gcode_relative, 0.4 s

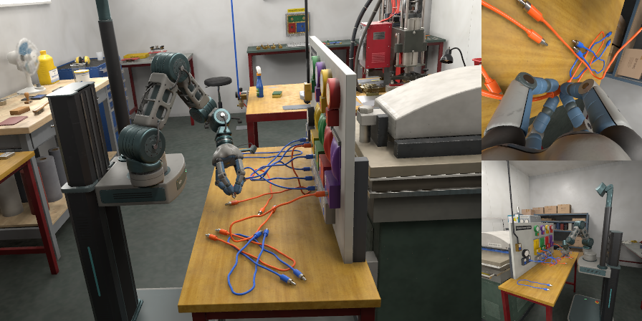R 375 -116 900, 17 -67 -73, -57 -66 48, 9, tips 0 -21 155, 10 0 157, 0 7 157, -20 0 155. Base. Camera 522 -1462 1522, -8 93 -36, 100 6 -7

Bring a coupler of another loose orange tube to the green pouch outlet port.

G91 G1 X30.5 Y3.9 Z27.0 A2.0 B1.6 C23.1 S0.0
